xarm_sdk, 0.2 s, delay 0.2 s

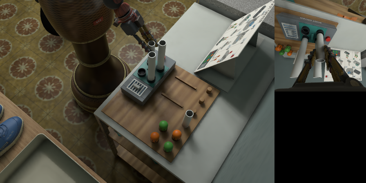R 543 60 191, 50 27 -83, -48 88 0, 30. Camera 1053 -411 1067, -38 28 -88, 64 76 -3
arm.set_servo_cartesian([543.2, 59.8, 190.9, -179.9, 34.3, -151.4])
arm.set_gripper_position(193)

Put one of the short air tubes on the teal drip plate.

arm.set_servo_cartesian([541.5, 59.7, 190.3, -179.9, 34.2, -151.4])
arm.set_gripper_position(164)
